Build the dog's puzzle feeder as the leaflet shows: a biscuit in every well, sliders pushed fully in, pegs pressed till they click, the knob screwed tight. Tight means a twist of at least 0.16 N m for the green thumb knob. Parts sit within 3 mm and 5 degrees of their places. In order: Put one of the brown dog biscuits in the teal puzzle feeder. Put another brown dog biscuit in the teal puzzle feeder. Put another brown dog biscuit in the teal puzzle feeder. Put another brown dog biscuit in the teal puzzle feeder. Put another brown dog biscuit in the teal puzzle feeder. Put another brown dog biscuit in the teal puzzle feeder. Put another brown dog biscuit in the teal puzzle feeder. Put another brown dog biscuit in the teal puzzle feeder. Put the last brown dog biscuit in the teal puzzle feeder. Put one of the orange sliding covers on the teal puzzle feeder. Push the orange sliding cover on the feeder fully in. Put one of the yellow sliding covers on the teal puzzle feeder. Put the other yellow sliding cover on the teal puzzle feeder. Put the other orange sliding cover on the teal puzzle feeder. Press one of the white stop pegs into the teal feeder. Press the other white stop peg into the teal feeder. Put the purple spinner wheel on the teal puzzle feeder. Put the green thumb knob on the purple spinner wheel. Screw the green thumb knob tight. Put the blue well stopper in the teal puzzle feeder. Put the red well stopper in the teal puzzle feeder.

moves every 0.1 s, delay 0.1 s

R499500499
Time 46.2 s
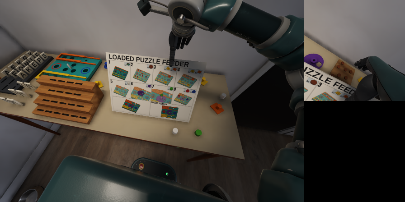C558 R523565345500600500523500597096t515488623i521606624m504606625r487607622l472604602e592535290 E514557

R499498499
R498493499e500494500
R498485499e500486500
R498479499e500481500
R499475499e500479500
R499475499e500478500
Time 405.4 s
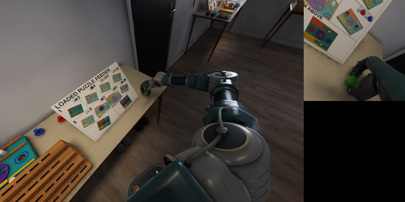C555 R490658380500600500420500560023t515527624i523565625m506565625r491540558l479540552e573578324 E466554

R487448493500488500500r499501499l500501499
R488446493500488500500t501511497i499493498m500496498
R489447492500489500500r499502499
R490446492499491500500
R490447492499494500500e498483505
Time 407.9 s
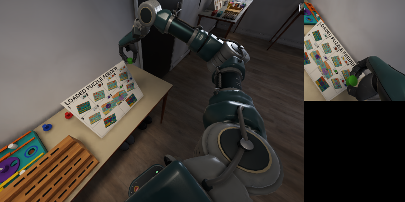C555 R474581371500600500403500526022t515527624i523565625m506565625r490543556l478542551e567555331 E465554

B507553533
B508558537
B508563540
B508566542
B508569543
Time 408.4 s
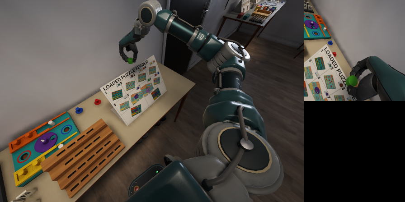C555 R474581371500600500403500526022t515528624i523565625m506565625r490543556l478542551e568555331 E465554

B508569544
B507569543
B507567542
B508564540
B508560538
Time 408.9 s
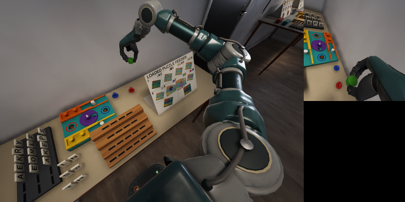C555 R475581371500600500403500526022t515528624i523565625m506565625r490543556l478542551e569555331 E466554

B507555535
B506549531
B505541527
B504533521
B503525516
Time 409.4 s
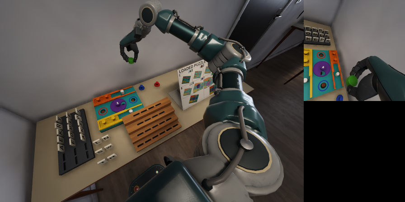C555 R475581371501600500403501526022t515528624i523565625m506565625r490543556l478542551e570555332 E466554

B503517510
B502507505
hold
hold
hold
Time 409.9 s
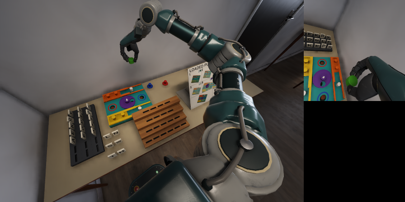C555 R475581371500600500403500526022t515528624i523565625m506565625r490543556l478542551e570555332 E466554

hold
hold
hold
hold
hold
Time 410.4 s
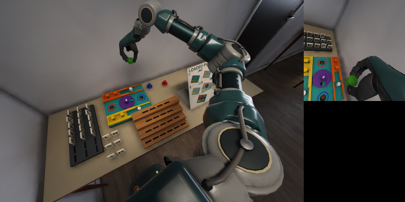C555 R474581371500600500403500526022t515528624i523565625m506565625r490543556l478542551e568555332 E466554

R498507498500499500500
R496517497500497500500
R493530497500494500500
R491540496500492500500
R490547496501490500500
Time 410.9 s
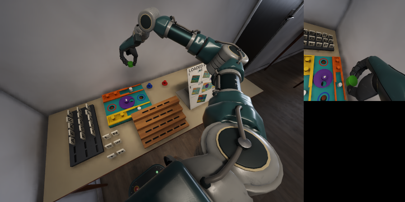C555 R473588371500600500402500521022t515528624i523565625m506565625r490543556l478542551e568558332 E466554

R489550495501489500500
R489551494500489500500
R489551494500489500500e488518501
R488550494501488500500
R487549493501486500500
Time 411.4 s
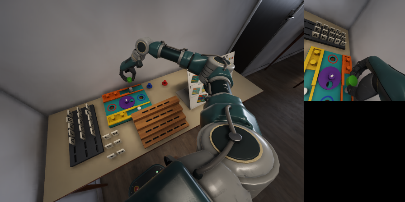C555 R468613369500600499400500503022t515528624i523565625m506565625r490543556l478542551e563569332 E466554

R486546489500485500500
R485540487500485500500
R486533486500485500500
R488527486501486500500
R491521490501491500500
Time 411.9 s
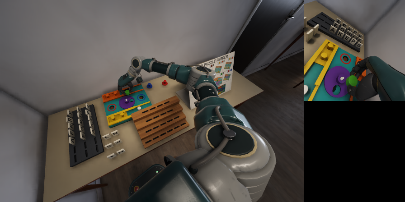C555 R460639363500600500404500474022t515528624i523565625m506565625r490543556l478542551e552580332 E466554

R495516494500495500500
R498509497
hold
hold
hold
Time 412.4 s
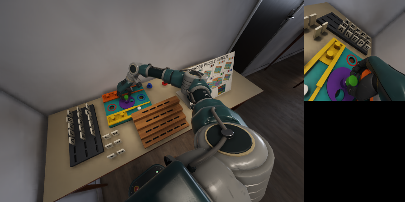C555 R457646361500600500407500464022t515528624i523565625m506565625r490543556l478542551e548584331 E466554

hold
hold
R500499499
Rt503511497m500497499
hold
R500499499
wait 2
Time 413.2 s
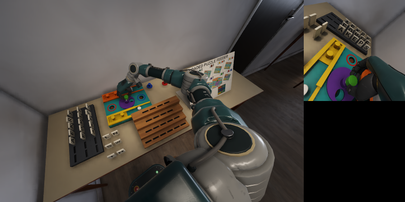C555 R458646361500600500407500465022t516528624i524565625m506565625r490543556l478542551e548583331 E466554

R499500499498500501500
R498501499497500501500t500511497
R498501498496500501500
R498501498496500501500
hold
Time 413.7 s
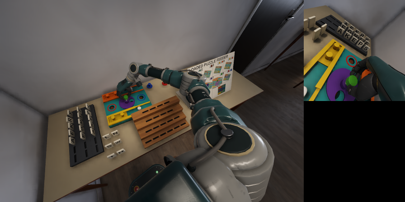C555 R457647361499600495406497465022t515528624i524565625m506565625r490543556l478542551e546584331 E466554

R499500499499500500500
Re497497501
hold
hold
R500499498
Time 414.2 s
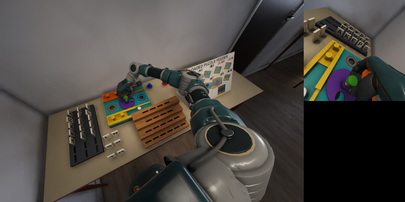C555 R457647361498600493407496465022t515528624i524565625m506565625r490543556l478542551e545584331 E466554

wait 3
R500502498
R500504498
R500505498
R500504499
R500504499
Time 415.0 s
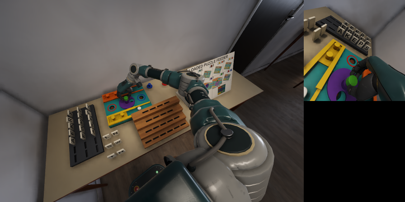C555 R457649361499600493406496465022t515528624i524565625m506565625r490543556l478542551e545585331 E466554

R499504499
R500504498
R500498498
hold
hold
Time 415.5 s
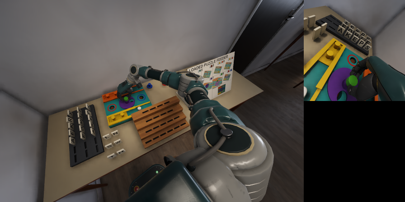C555 R456650361498600493406496465022t515528624i524565625m506565625r490543556l478542551e544586330 E466554

hold
hold
R500499499
R500500499t503508499i499494499m500498500
R500502499t503507499
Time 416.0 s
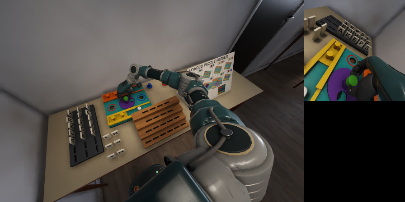C555 R457650361498600493407496465022t515528624i524565625m506565625r490543556l478542551e544586331 E466554

R500503498
R500504498t501507498
R501504498
R501504498
R501503498t502508498i499492498m500496499
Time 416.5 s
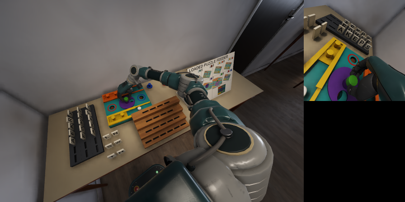C555 R457652361498600493406496465023t515528624i523566626m506566625r490543556l478542551e544586330 E465554

R500499498t502509498
Rt502510498
hold
R501499498
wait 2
Rt502508498i499493498
Rt501503499i500497499m500499499
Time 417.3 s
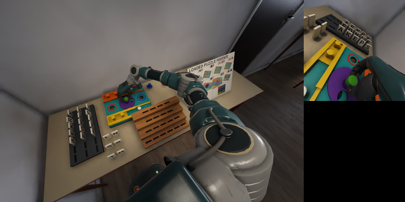C555 R457652361498600493406496465022t515528624i523566626m506565626r490543556l478542551e544587330 E466554

Rt500499500i500501500m500501500
Rt500499500i500501500m500501500
Rt500498500i500502500m500502500
Rt500498500i500502500m500502500
Rt500495500i500505500m500505500
Rt500494500i500506500m500508500r500499502l500499501
Rr500498506l501498505
Rm500502499r500499505l500498504
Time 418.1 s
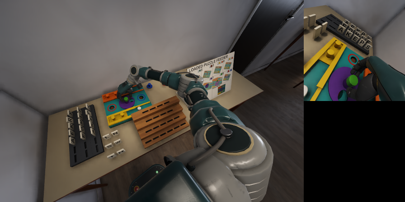C555 R457652361499600493406496465037t515521624i524573626m506574626r490542557l478541551e544587330 E466554

Ri500500499r500499503l501498506
R500499498502500500500m500499500r500498503
R500498497504500499500r500498503l501500504
R501498497505500499500r500499503l500500502
R500498498505500499500
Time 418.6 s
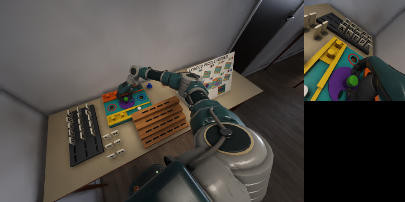C555 R457652360499600496406498465039t515520624i524574625m506574625r490539563l479539558e545586330 E466554

Rr500501501
Rr500501501
Rr500501501
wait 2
R500499499500501500500
R500499499500502500500
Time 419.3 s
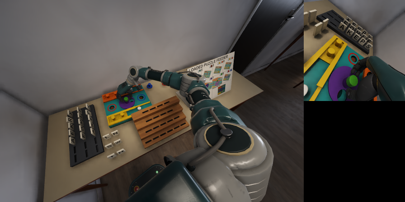C555 R457651361500600500406500465039t515520624i524574625m506574625r490540566l478539560e546586330 E466554

R500499499501500500500
R500499498501496500500t500501500m500498500
R499499498500492500500t500502500m500499500
R499499498500489500500t501508499i500497500m500496499r500500499l501500499
R499499498500489499500t500503500m500496500r500500501l501500500
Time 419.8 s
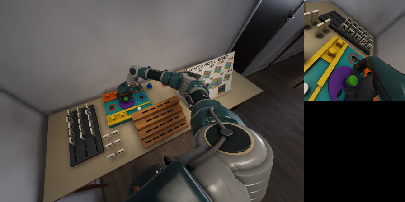C555 R457651361500600500407500462038t515520624i524574625m506573625r490540566l478539560e545586330 E466554

R500499499500493499500t500503500i500496500m500495500
Rt499502501i500497501m500496501r500500501
R501500499500502500500i500497500m500497500
R501500499500517500500t500503500i500496500m500500499
R501500499501534500500t501506498i500498499m500496498r500500499l500500499
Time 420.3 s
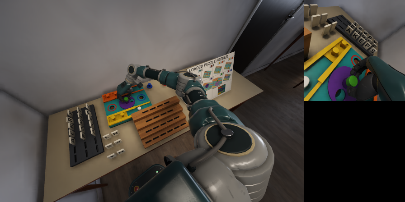C555 R457651361500600500413500451028t515526624i524569625m506568626r490540566l479539560e542586331 E466554

R501499499501541500500t501512497i499495499m500493498r500500497l500500498e530493498
R500499498500541501500t502518494i499492497m500489496l501500497e524495497
R500499498500539501500i498491498r500500497e517508492
R500499498500539501500t502517495i499490498m499488496r500500497l501501497e511524485
R499498498501541500500r500500497e503537479
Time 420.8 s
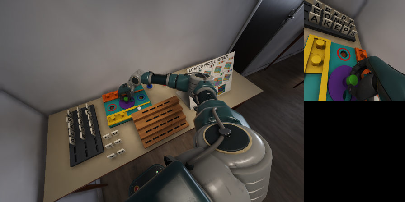C555 R457652360501600500402501518022t515530623i524567625m507567625r490540563l479539557e555586328 E465554

R499498499501544500500r500500497l500500498e493545474
R501499499501549500500t502514496i498492498m500490497r500500497l500500498
R501499499501554500500t502511497i499494498m500492497l500500498
R501499500501556499500t501508498i499495499m500493498r500501497l500501498
R501499499501556499500t500506498i499497499m500494498
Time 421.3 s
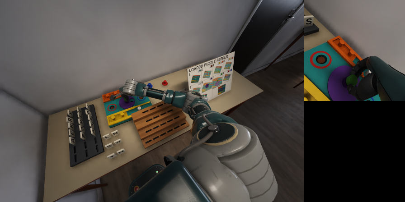C555 R457651360500600499450500587022t516530624i524567625m506567625r490540559l479540553e550605317 E465554

R501499499501555499500t499505498m500495498l500501499
R501499499501553499500t499504499i499498499m500497499r500501499
R501499498500536499500t500502500i500499500m500499500r500501500
R501499498500515499500t500501500i501501500m500501500r500500501l500499501
R501499498500501500500t501500500i500501500m500502500
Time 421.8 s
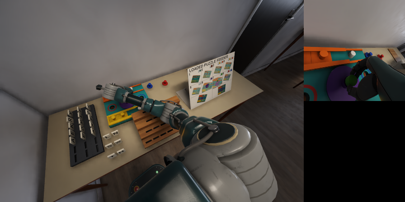C555 R457651361500600500539500592024t516527624i524567625m506565625r490541557l478541552e526614310 E466554

R501499499501494500500t501499500i500502500m500503500
R500500499500476500500t500499500i500503500m500504500
R499500499500457499500t499496500i500505500m500506500e543491511
R500499499500447500500t498494500m500506500r500500502l501499502
R500499499500445500500t499495500m500504500l501498503
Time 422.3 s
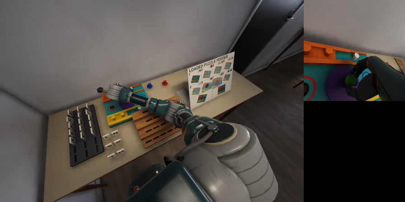C555 R457651361500600500519500598029t517525624i524570625m506569625r490541558l478540553e535612312 E466554

R499499498500444500500r500499506l500500505
R498499498499445501500t499499500l500500504
R498498498499450501500r499500504e525470518
R499498499500455501500l500500502
R500498499500457501500r500500502
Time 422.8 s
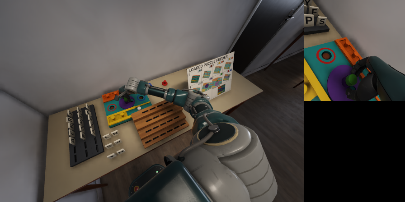C555 R457652361502600500427501568039t515520624i524573625m507574625r491540564l479539558e554600320 E466554

R500498499499458501500
R500498499499459501500t500501500r500500501
R499498498499458501500t500502500m500499500
R498498498500457501500t501508499i499497500m500497499r500500499l501500499
R498498498500460501500t500503500m500497500r500501500l501500500
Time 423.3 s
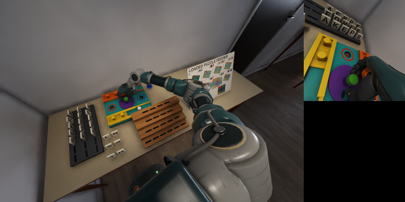C555 R457652361501600500401501488038t515520624i524573625m507574625r490540566l478539559e550593326 E466554

R499499498499474500500t500504500i500496500m500496500
R500499498500489500500t499502500i500496500m500496500r500500501
R501499499500499500500t500503500i500496500m500496500
R501499499500508500500t500501500i500499500m500499500
R500500499501526500500t501508498i500497499m500496499r500500498l500500499
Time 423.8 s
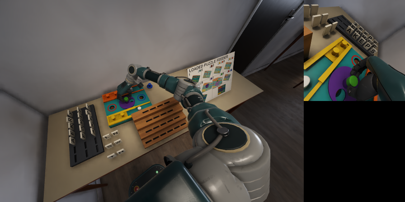C555 R457651361500600500413500451027t515526624i524568625m506569625r490540566l479539559e541592328 E466554

R500500499501541500500t501515496i499494498m499493497r500500497l500500497
R500499498500546500500t502518495i499492498m499491497r500500497e529509488
R500499498500546501500t502516495i499491498m499491497r500500497l501500497e518523480
R499499499501547501500t502516495i499490497m500489496r500500497e506537472
R500499499501549500500t502517495i498490497r500500497l501501498e496538471
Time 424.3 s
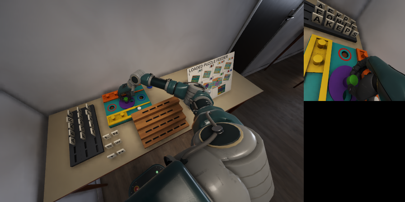C555 R457652360501600500401501517022t515531623i524567625m506568625r490540563l479539556e554598322 E465554

R500499500501551500500r500500497l500501498
R501499500501553500500t502516495l500500498
R501499500501555500500t501515495m500490497r500501497l500500498
R501499500501556500500
R502499500501556499500t499513496i499492498m500492497l500501498
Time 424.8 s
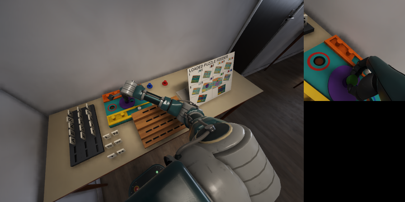C555 R457652361500600499457501590021t516530624i524567625m506567625r490540559l479540553e545615309 E466554

R502499499501555499500t498508498i499494499m499494498r499501498
R502499499501547499500t498510497l500501499e453501492
R503499498501526498500t498512497i499493499r500501499l500501499
Rt498513496i499493498m500493498r500502499
R503499498500500499500m500494498l500501500
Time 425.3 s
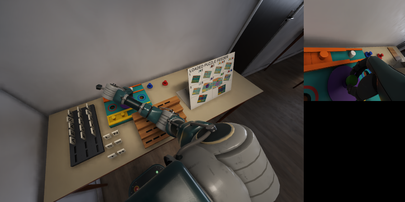C555 R457651361499600500538500592022t517529624i524566625m506567625r490541556l478541551e523619302 E465554

R503499499t497511497i498494498m500495498
Rt497509498
R500499498500500500500m500496499
Ri499495499
hold
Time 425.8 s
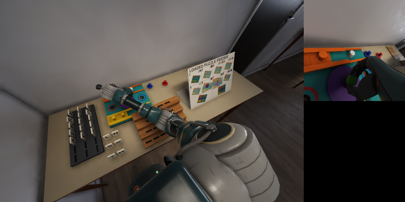C555 R457651361500600500540500591023t517529624i524566625m506566625r490543556l478542551e522619302 E466554

hold
Rm500495498
R502499499500500499500t498504499i499497499m500498499
R503499499500501499500t500499500i500501500m499500500
R503499499500499499500t500499500m500501500
R502499499500492500500t499499500i500502500m500502500
R500500500500473500500t499499500i500502500m500503500
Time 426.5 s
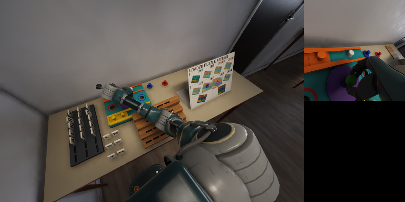C555 R457651361500600500542500591026t517527624i524568625m506567625r490543556l478542551e521619302 E466554

R500500500500454500500t499498500i500503500m500504500
R500500499500446500500t499493500i500504500m500505500r500499502l500499501e553491515
R499499499500444500500r500498506l501498505
R499499499500444500500i499502500m500502500r500498504l500498504
R498498498499445501500t499499500r500497504l501498506
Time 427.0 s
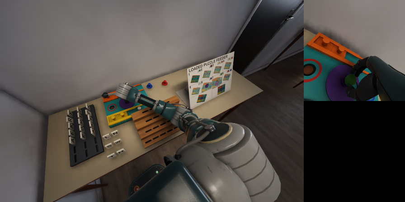C555 R457651361501600500477500597035t516522624i524572625m506573625r490542557l478541551e542616308 E466554

R499498498499447501500r500499505
R499498499500450501500l501500504
R499498499500452501500r500501503l500500502e505473521
R499498499500453501500l500500501
R500498500499454501500t500501500i500499500m500499500r500500501
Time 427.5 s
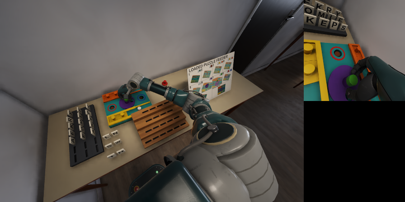C555 R457652360502600500404502527039t515520624i523574625m506574625r490540565l479539559e553602319 E465554

R499498499499452501500t501508499i500496499m500496499r500500499l500500499
R498498498499455501500t500504500i500496500m500496500r500500501l501500500
R498498498499470501500t500504500i500496500m500495500
R500498498500487501500t499503500i500497500m500496500r500500501
R501499498500498500500t500502500i500499500m500499500
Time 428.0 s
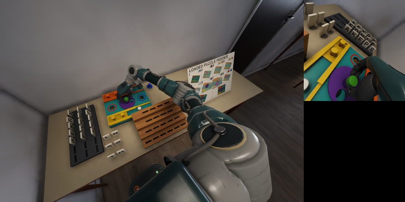C555 R457651361501600500411501455030t515525624i523570625m506570625r490540566l479539559e540597325 E465554

R501499499500507500500t500508498i500497499m500497499r500500498l500500499
R500500499500526500500t501514496i499494498m500494497r500500497l500500497
R500500499500543500500t501508498i500496499m500496498r500500497e532513487
R500499498501548500500t501508498m500496499r500500497l501500497e527521480
R500499499501548500500t502509498i499495500m500494499r500500497
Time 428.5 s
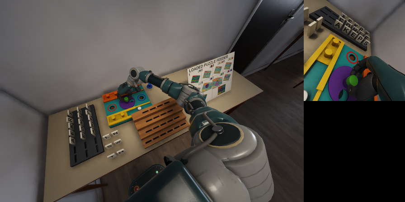C555 R457651360501600500401501483024t515529623i523567625m506568624r490540563l479539557e548599322 E466554

R500499499501547501500t502511497i499494499m500492498r500500497l501501498
R500499499501547501500t502513496i499493498m499491497r500500497l500500498e501520482
R500499499500549500500t501516495i499491497m499490496l500500498
R500499499500552500500r500501497l500500498
R500499500501555500500t501517495i498489497m500489496l500501498
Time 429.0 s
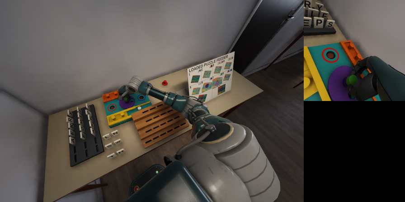C555 R457651360500600499425501566022t516530623i524567625m506568625r491540559l479539554e551610312 E465554

R501499500501556499500t501515496i498491498m500490497
R502499500501555499500t500510498i499493499m500492498r499501499l500501499
R502499499501555499500m500493498l500501499
R502499498501547499500t499507498i499496499m500496499
R502500498501527499500t499502499i499500499m500500499r501500500l500499500e472497498
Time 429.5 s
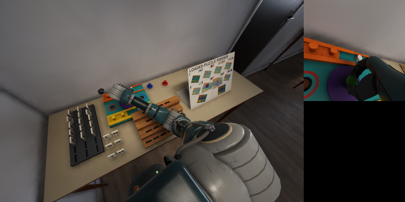C555 R457651361499600499518501598023t517529624i524567625m506567625r490541557l479541552e528620302 E466554

R502500498501509499500t499500500i500501500m500501500
R502500498500499499500t499500500i500502500m500502500
R501500499500487499500t499500500i500502500m500503500
R500500500500467499500t500499500i500502500m500504500
R500500500500452500500t499494500i500504500m500504500r499499502l501500502
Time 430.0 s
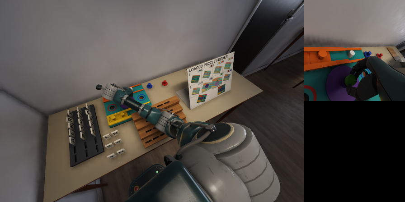C555 R457651361500600500534500594028t517527624i524569625m507569625r491541557l478540552e523620301 E465554

R500499499500446500500t498493500r499499504l500500504e553490516
R499498499500444500500m500502500l500499504
R498498499500444501500t499498500r500500506
R498498498499445501500l500500502
R499498498499448501500r500500504l501500502
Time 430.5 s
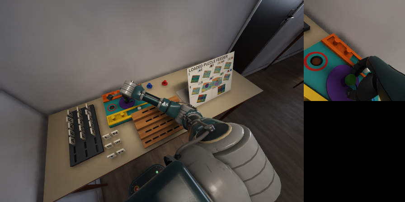C555 R457651361501600500443501582038t515520624i524573625m507573625r490540562l478539556e547614309 E465554

R500498499500451501500
R499498499500453502500l500500502e502475521
R499498499500454502500l500500502
R500498500500453501500t500502500i499499500m500499500
R499498499499450500500t500509498i499496499m500496499r500500499l501500500
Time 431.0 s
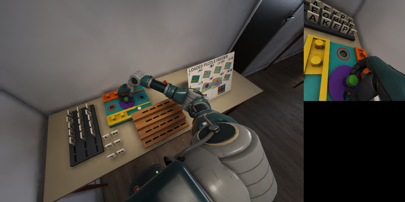C555 R457652361501600501400501506039t515520624i524573625m507574625r490540566l478539559e551601320 E466554

R498497498499458501500t500505500i500495500m500496500r500500501l500500501
R498498498499476501500m500496500
Rt500501501i500497501m500497501r500500501
R501499498500501500500t500501500i500499500m499500500
R501499499501514500500t500507498i499496499m500497499r500500498l501500498
